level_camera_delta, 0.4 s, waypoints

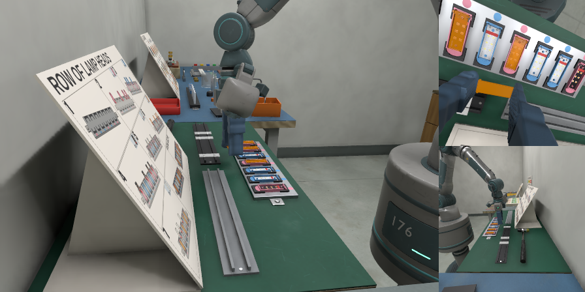R 42 262 673, 4 99 -15, 20 -15 -97, 48. Base. Camera 310, 1 35 94, 100 -2 0

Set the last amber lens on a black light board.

R531500423502600500498 B500500500
